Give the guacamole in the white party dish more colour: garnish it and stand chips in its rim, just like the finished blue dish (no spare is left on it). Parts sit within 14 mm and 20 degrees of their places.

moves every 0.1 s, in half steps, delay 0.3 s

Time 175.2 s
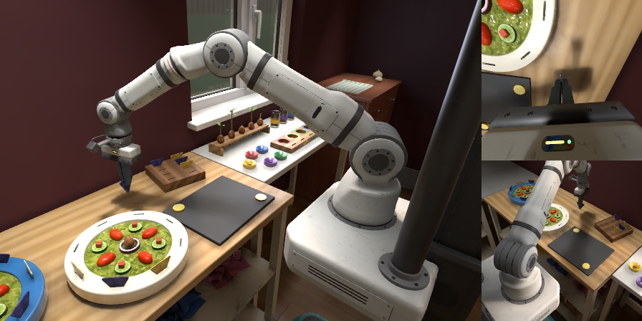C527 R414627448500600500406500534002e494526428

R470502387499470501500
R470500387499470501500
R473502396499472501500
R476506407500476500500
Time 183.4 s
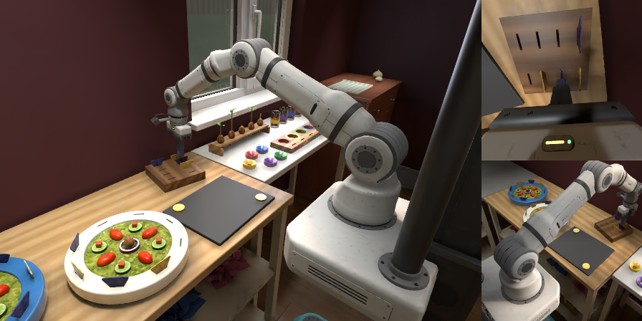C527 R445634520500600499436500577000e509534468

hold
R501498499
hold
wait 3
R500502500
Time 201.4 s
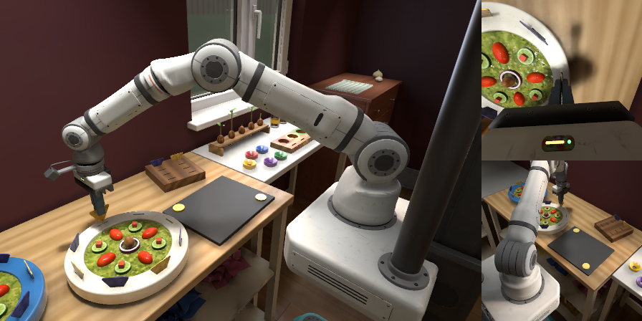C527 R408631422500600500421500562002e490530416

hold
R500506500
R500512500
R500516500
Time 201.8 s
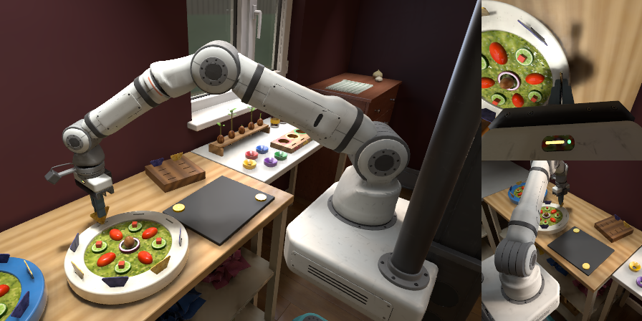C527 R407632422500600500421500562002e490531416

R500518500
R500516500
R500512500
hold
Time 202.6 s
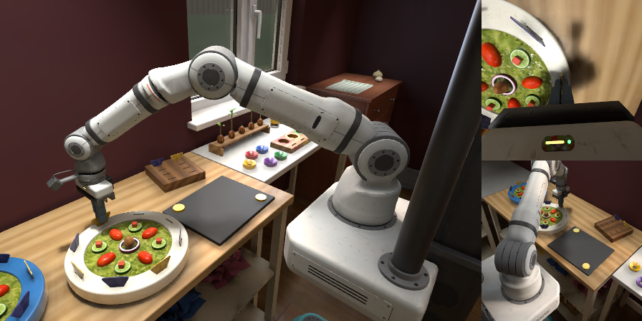C527 R407637422500600500421500562002e488533416

hold
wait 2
R501496499
R501480499
R500466500
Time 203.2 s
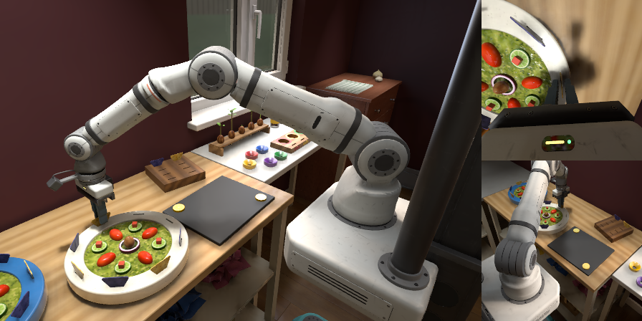C527 R407637422500600500421500562014e488533416

R501472501
hold
hold
hold
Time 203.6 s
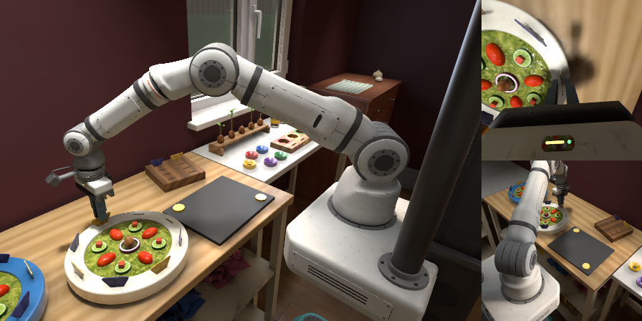C527 R407633422500600500421500562014e490531416

hold
R504490513500500500486
R507484530500502500500
R515482551
R521490568500504500500
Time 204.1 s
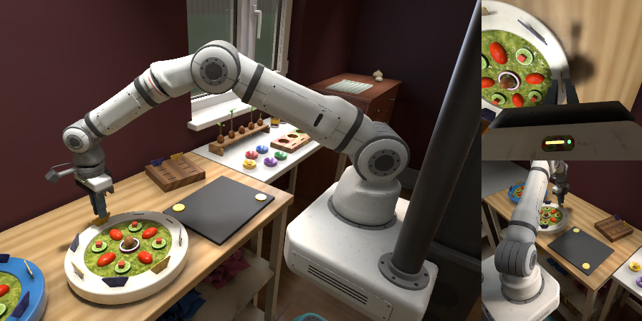C527 R408632422500600500421500562014e490530416

R525492586500504500500
R528496597500506500500
R530498604500506500500
R531500603500506500500
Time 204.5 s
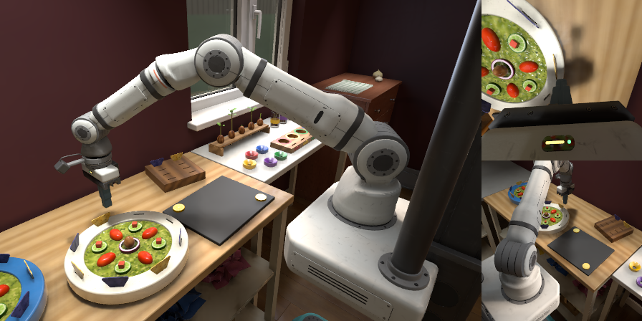C527 R410630431500600500422500563000e492527421

R530500601501506499500
R530500601501506499500
R528502603500504500500
R530502601500504500500
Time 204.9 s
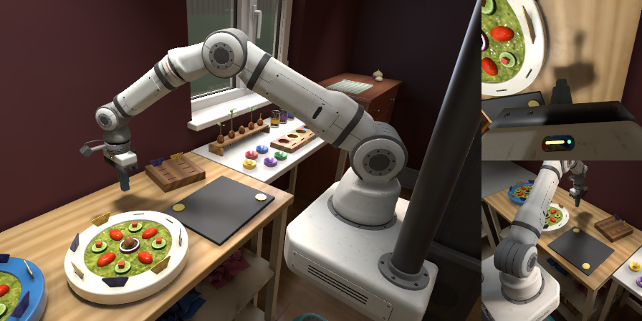C527 R416629452500600500425500566000e495525432

R530502601500506500500
R530502601500506500500
R528502603500506500500
R530502601501506501500
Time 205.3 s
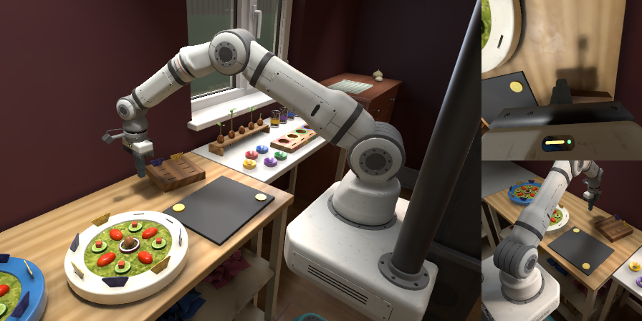C527 R423629476500600500428500569000e499527446

R530502601503506500500
R530502601501504499500
R528504603500504500500
R528506600500506500500
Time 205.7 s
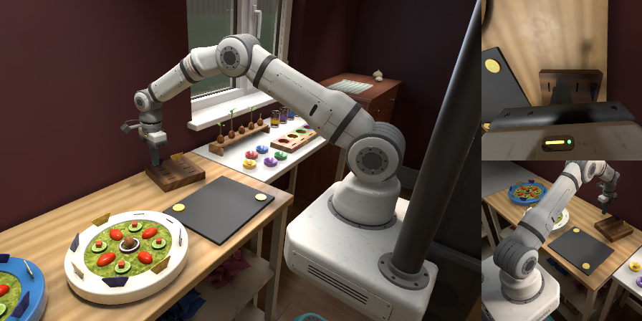C527 R429630498500600500431500572000e502532457

R525508586
R521510570500504500500
R513512546
R509512528501502501500
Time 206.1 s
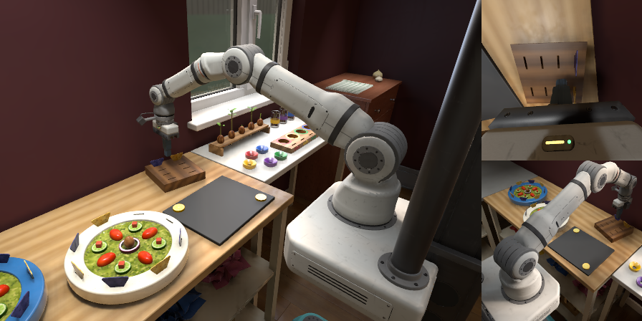C527 R435631519500600500434500575000e505541468

R503508511
hold
hold
hold
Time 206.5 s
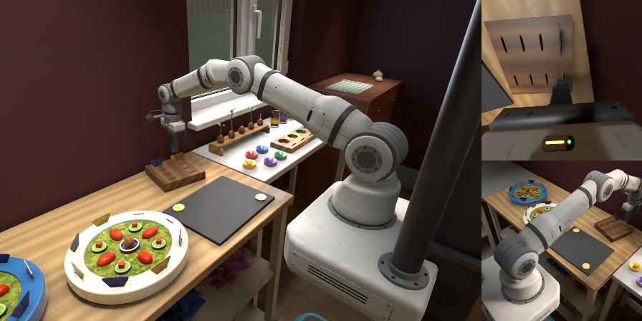C527 R438633527500600500435500576000e506545471

hold
R501498499500500500514
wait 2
R500500500
hold
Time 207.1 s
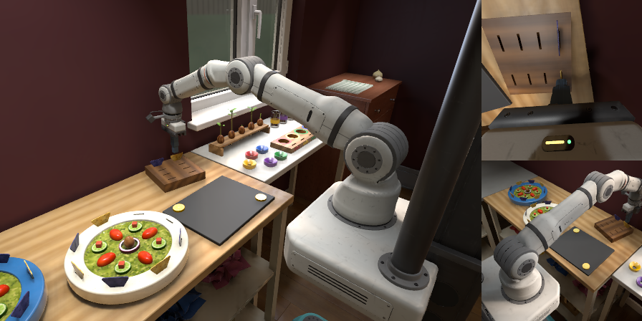C527 R438634528500600500435500576000e506546471

hold
R500500500
R504508501500504500500
R506518503500506500500
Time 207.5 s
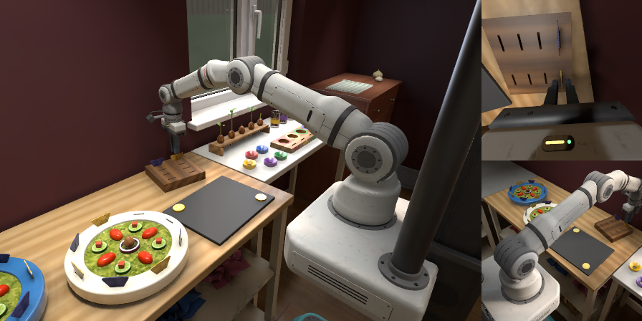C527 R438634528500600500435500576014e506546471

R506526503
R503528500500502500500
R501522499
R500514500
hold
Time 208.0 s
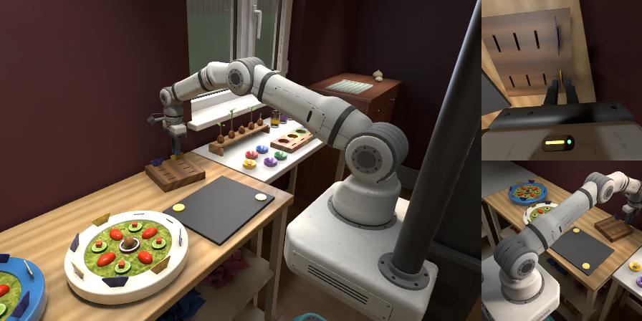C527 R439637528500600500437500577014e506547472

hold
hold
hold
R500500500500500500492
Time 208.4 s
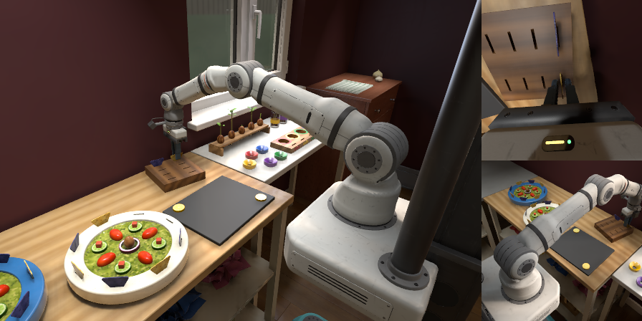C527 R439640528500600500437500578014e506549472

hold
hold
hold
R501498499
R501488499
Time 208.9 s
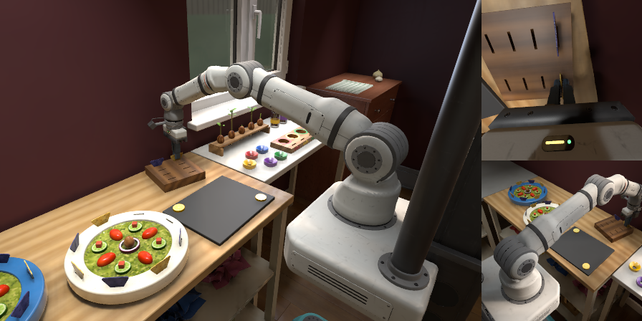C527 R439640528500600500437500578002e506549472

R500474500
R500454500
R501442493500502500500
R507448462500516500500
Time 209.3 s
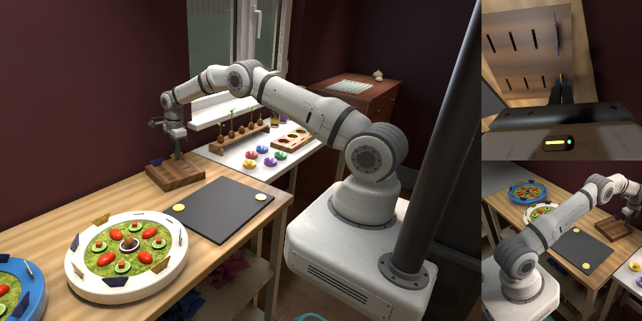C527 R439639528500600500437500578002e506548472

R510462426500530500500
R514476402500538497500
R514486397500540497500
R516496395500540500500
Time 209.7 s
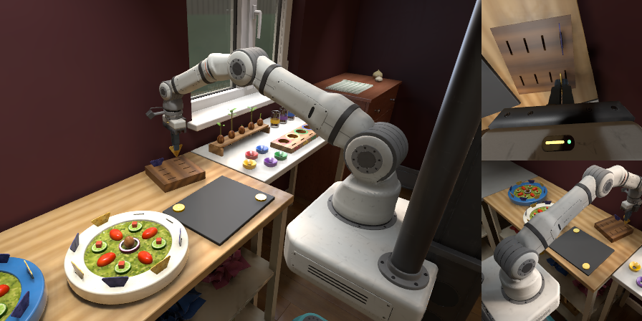C527 R440628521499600500446500584002e508535467

R516498395500540500500
R517498394499538499500
R516498395499538499500
R516498395500540500500
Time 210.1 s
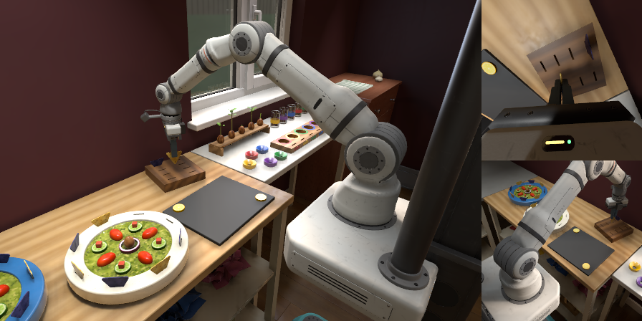C527 R443627499500600501472499596002e509519456

R516498395500540500500
R516498395499540499500
R514498397499540499500
R514498397500540500500
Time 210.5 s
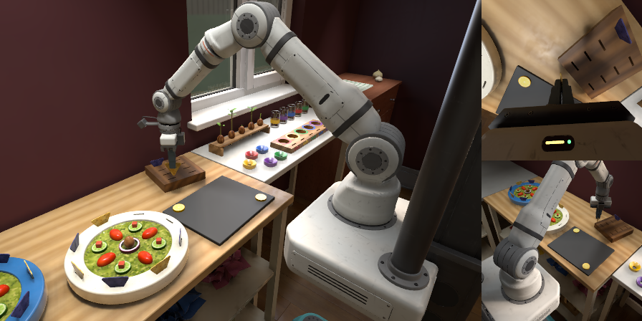C527 R446626480500600501496499600002e511512447

R516498395500540500500
R516500395500538500500
R514502397499538499500
R513504404499536499500
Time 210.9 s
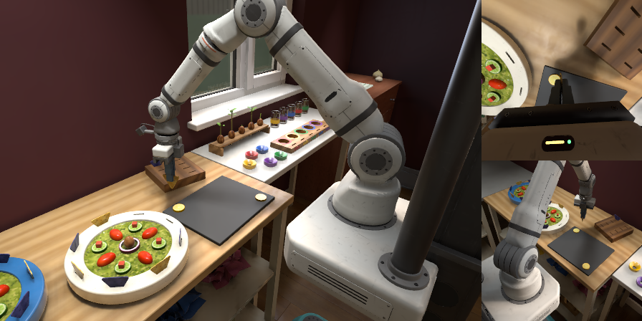C527 R449626458500600501525499597002e512505436

R513506415500534500500
R510506432500526500500
R508506449500520500500
R505510469497514500500
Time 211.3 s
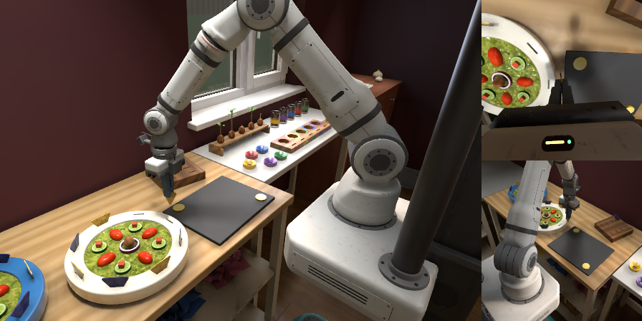C527 R452627435500600501552499585002e513500423

R503510483497508500500
hold
hold
R500500500
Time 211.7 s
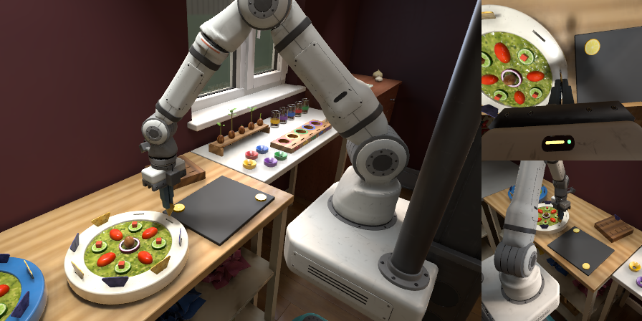C527 R453629427500600500561500579002e513500419

hold
hold
R500506500
R500512500
R500516500
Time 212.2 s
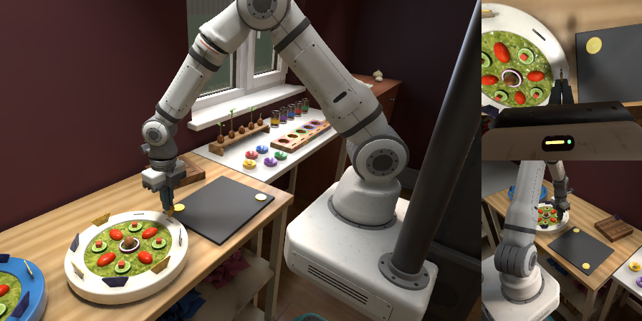C527 R453629427500600500561500579002e513500419

R500514500
hold
hold
hold
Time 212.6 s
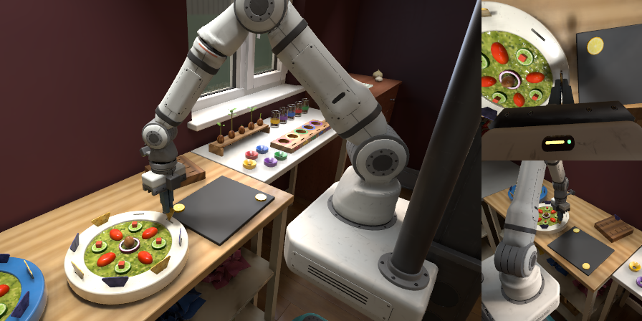C527 R453632427500600500561500579002e511502419

R501506499
R501512499
R503518500
R501518501
R500516500
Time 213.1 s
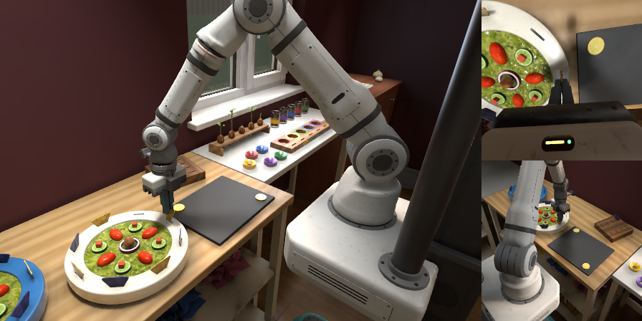C527 R453633427500600499561500579002e510502419

R500510500
R501506499
hold
R500500500
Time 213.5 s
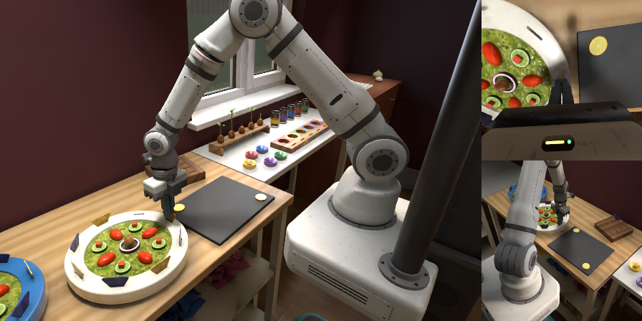C527 R453636427500600499561500579002e509504420

hold
R500498500500500500512
hold
hold
R500500500
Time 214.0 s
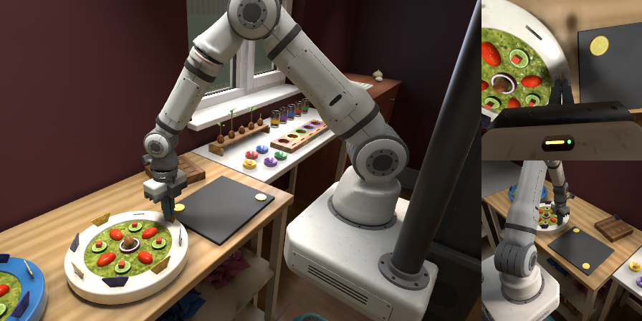C527 R453637427500600499561500579002e508504420

R500498500
R500482500
R500468500
R500474500
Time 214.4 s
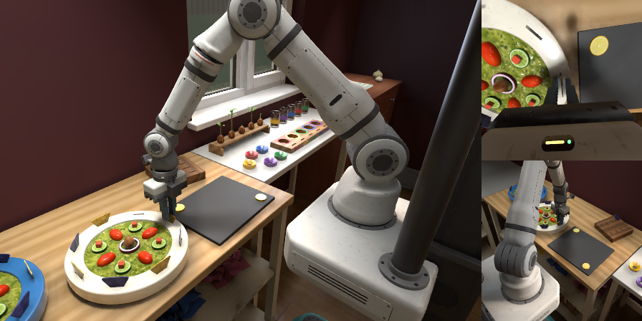C527 R453637427500600499561500579014e508504420

R500488500
hold
R500500500
hold
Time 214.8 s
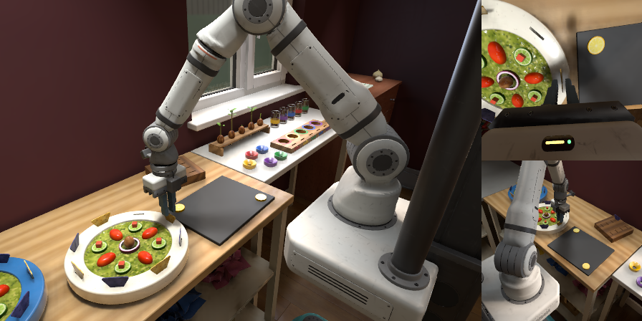C527 R453632427500600500561500579014e511502419

R500498503500498500486
R496492513500494500500
R490486527500486500500
R485486544500480500500
R478490560500474500500
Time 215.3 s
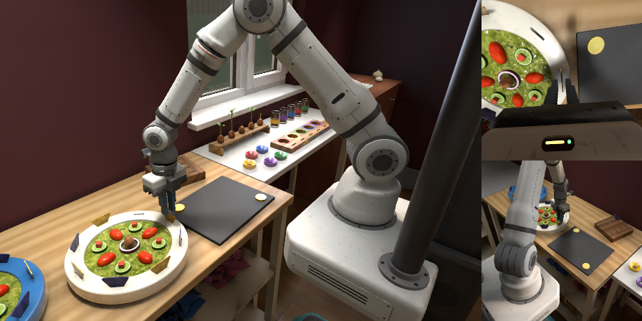C527 R453632427500600500561500580007e511501420

R474494572500468500500
R471496581501464501500
R471498584501462501500
R470500585500462500500
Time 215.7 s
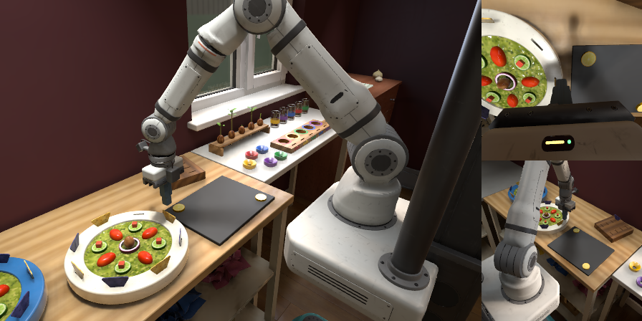C527 R449630437500600500547500588000e510503426

R470500585500462500500
R470502585500462500500
R471502584501464501500
R470502582501464501500
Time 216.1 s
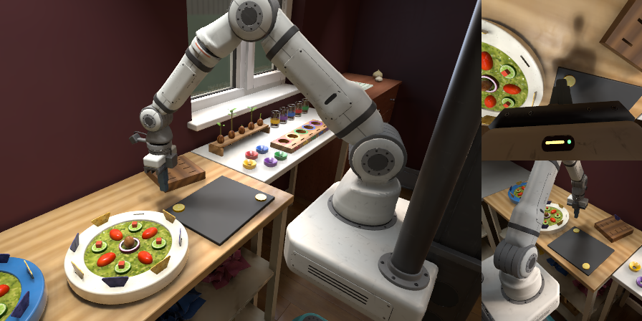C527 R443629455500600500522500598000e508509435

R470502582500462500500
R470502585500462500500
R470502585499464501500
R471502584500464503500
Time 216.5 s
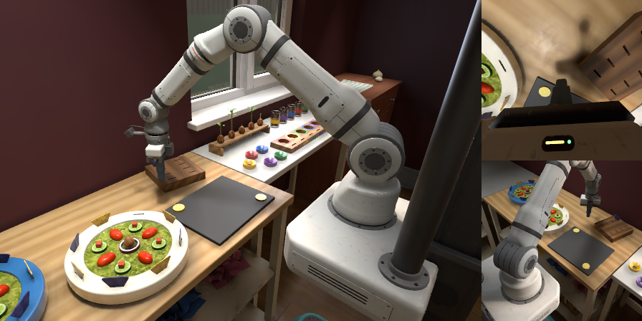C527 R437630473500600500495500600000e505517444

R471504584501462501500
R471504584501462501500
R469506584500462500500
R471506581500464500500
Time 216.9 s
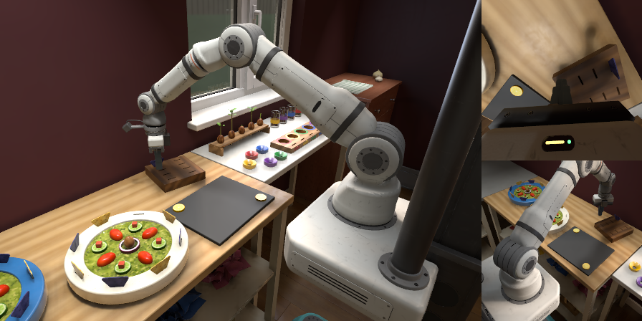C527 R431630491500600500469500595000e502528453

R474510570501470501500
R480510555501476501500
R488510536501482501500
R495510520500490500500
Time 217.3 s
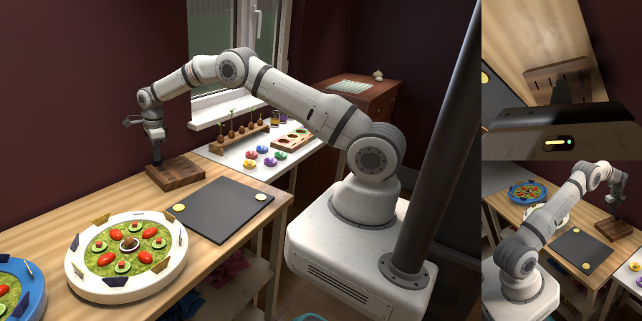C527 R425631508501600500445501583000e499545462

R499506507500496500500
R499502501
hold
hold
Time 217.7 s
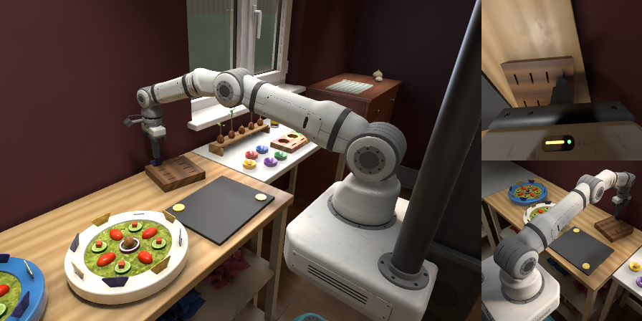C527 R423633514500600500436500577000e498554464

hold
R500500500501500501514
hold
R501498499500500500500
hold
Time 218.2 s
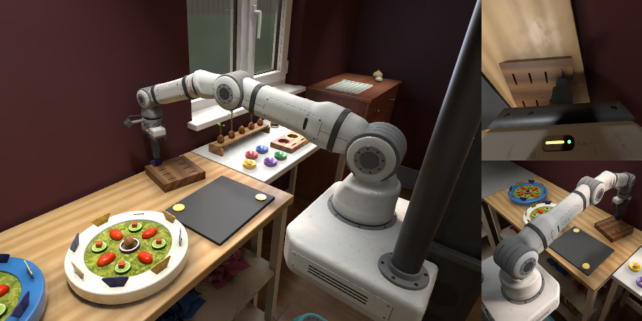C527 R423634514500600500436500577000e498554464

R500500500
R499508501
R500518503500502500500
R500526503
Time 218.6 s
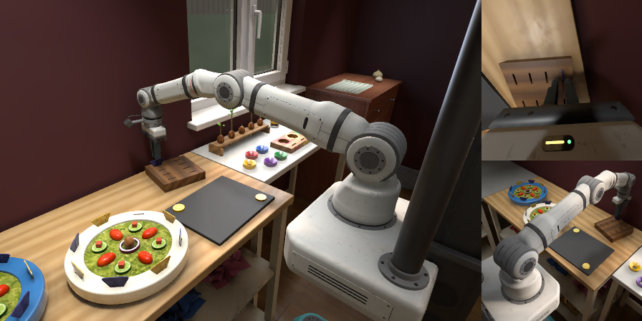C527 R423634514500600500436500577014e498554464

R499526501500502500500
R500522500
R500514500
R500506500
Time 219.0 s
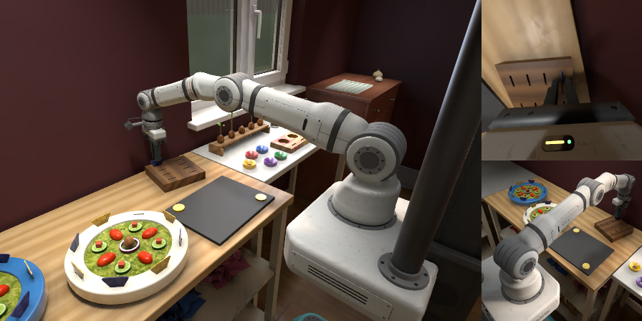C527 R423638515500600500436500577014e498558465

R500502500
hold
hold
R501500499
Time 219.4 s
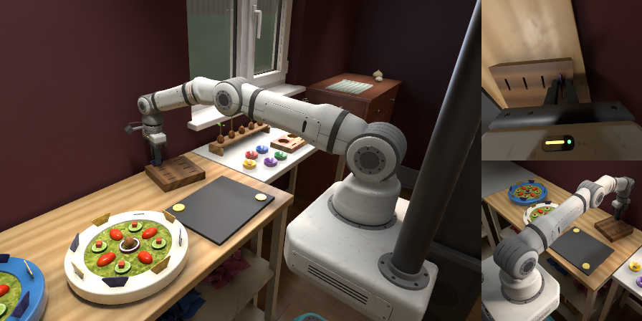C527 R422640515500600500437500577014e498560465

hold
hold
R501498499
hold
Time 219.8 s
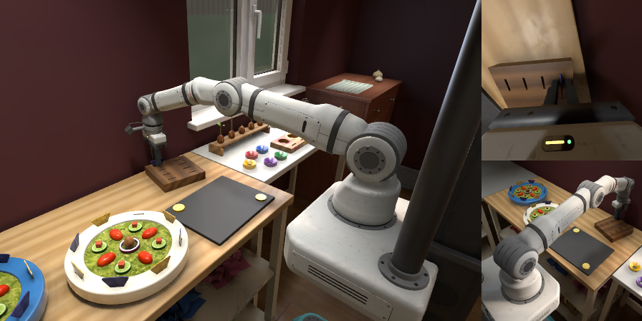C527 R423640515500600500437500577014e498559465

hold
R500500500500500500492
hold
hold
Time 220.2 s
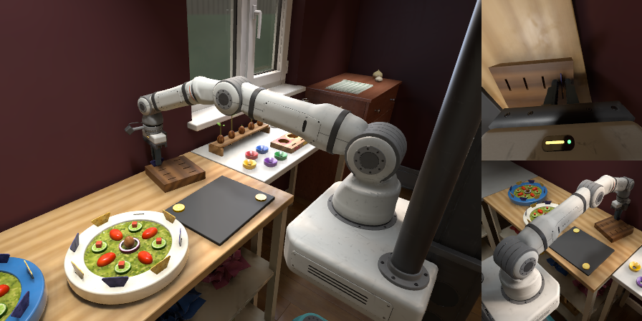C527 R423640515500600500437500577014e498559465

hold
R501498499
R501488499
R500474500
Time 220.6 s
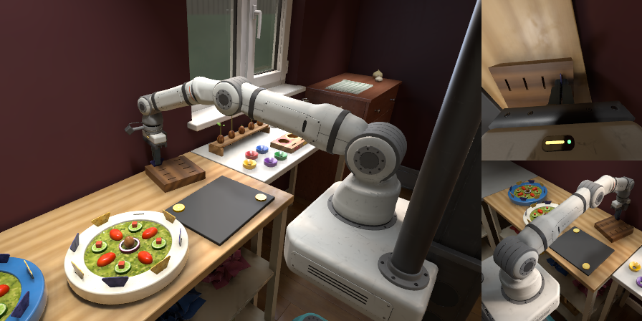C527 R423640515500600500437500577002e498559465

R500454500
R500442494500502500500
R504446462500508500500
R506462425500516500500
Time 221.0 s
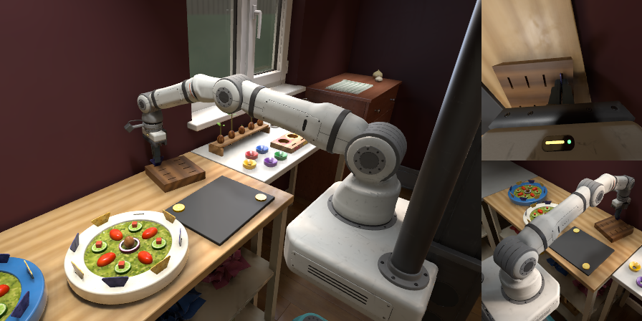C527 R423635515500600500437500577002e498556464

R509476399500520500500
R510488392500520500500
R510494392500520500500
R510498392500522500500
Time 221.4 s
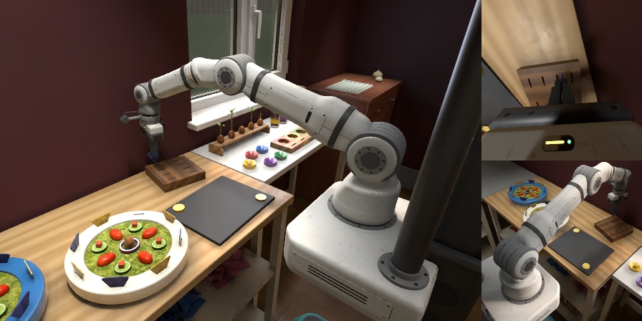C527 R424627502500600500444500583002e499538457

R510498392499522499500
R510498392499522499500
R508498394500520500500
R508498394500520500500
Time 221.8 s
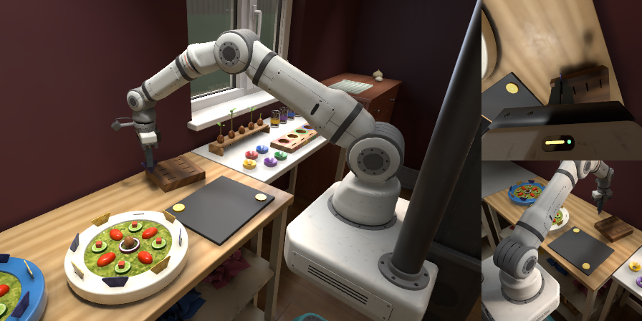C527 R425627479500600500458500591002e500524446

R510500392499520499500
R508502394499520499500
R507502401500520500500
R507504412500518500500
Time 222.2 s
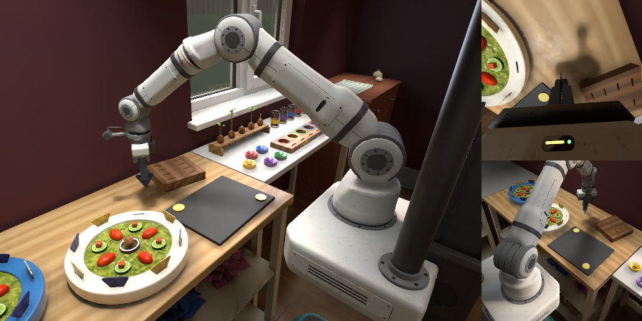C527 R427627457500600500472500596002e501517434

R508506429500514500500
R505510446499510499500
R502510466499506499500
R501510484500504500500
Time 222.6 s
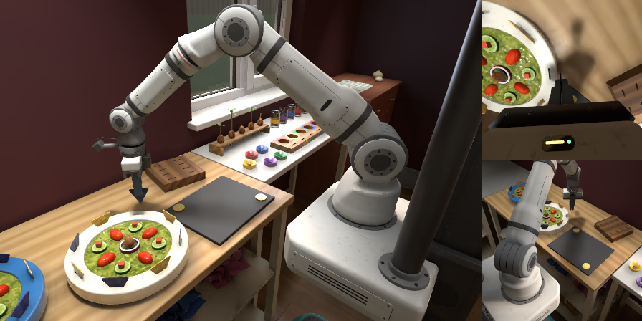C527 R428627440500600501483499599002e502513426

R501506496
R501502499
hold
hold
